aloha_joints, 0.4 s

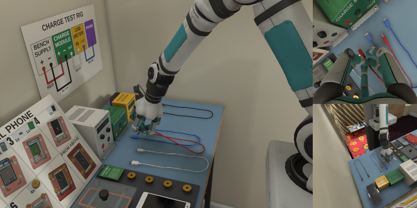R joints 27 29 112 26 22 131, 613 -224 74, 35 -1 -94, -94 1 -35, 1, tips 0 1 129, 18 -6 147, 9 8 133, -9 9 133, -18 -6 147. Torso joints 647. Base. Camera 272 520 647, 30 -81 -50, -94 -33 -4
[0.471, 0.500, 1.948, 0.450, 0.385, 2.286, 0.01, 0.000, 0.001, 0.129, 0.018, -0.006, 0.147, 0.009, 0.008, 0.133, -0.009, 0.009, 0.133, -0.018, -0.006, 0.147, 0.647, 0.000, 0.000, 0.000]

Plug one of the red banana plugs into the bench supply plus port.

[0.470, 0.496, 1.943, 0.418, 0.397, 2.318, 0.00, 0.000, 0.003, 0.127, 0.023, -0.007, 0.149, 0.005, 0.005, 0.130, -0.005, 0.006, 0.130, -0.023, -0.007, 0.149, 0.647, 0.000, 0.000, 0.000]
